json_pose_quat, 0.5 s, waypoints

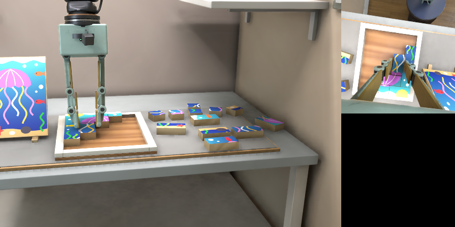R 770 -255 808, -17 0 -98, -1 100 0, 44. Base. Camera -298 -250 1164, 93 -20 -31, -20 -98 2
{"arm": {"position": [0.770, -0.255, 0.808], "rotation": [0.087, 0.004, -0.996, 0.001], "gripper": 0.044}, "base": [0.000, 0.000, 0.000]}

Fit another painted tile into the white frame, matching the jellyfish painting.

{"arm": {"position": [0.771, -0.256, 0.814], "rotation": [0.088, 0.004, -0.996, 0.000], "gripper": 0.048}}
